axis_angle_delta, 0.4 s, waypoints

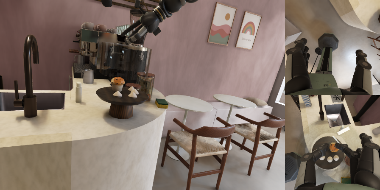R 622 -534 334, 63 28 -72, 55 -82 17, 13, tips 0 -17 144, 23 77 145, 0 13 146, -23 77 145. L 479 -80 396, 0 0 -100, 0 -100 0, 126, tips 0 76 145, 23 -74 147, 0 -74 147, -23 -74 147. Camera 285 124 322, 33 -90 -28, -92 -38 13

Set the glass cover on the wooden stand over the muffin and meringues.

right position: 0.0 0.0 -3.0; rotation: -0.17 -0.09 -0.98 0.3; gripper: 0.0; thumb: 0.0 2.4 -1.2; index: 0.0 0.0 0.0; middle: 0.0 -3.6 -2.2; ring: 0.0 0.0 0.0
left position: 0.0 0.0 0.0
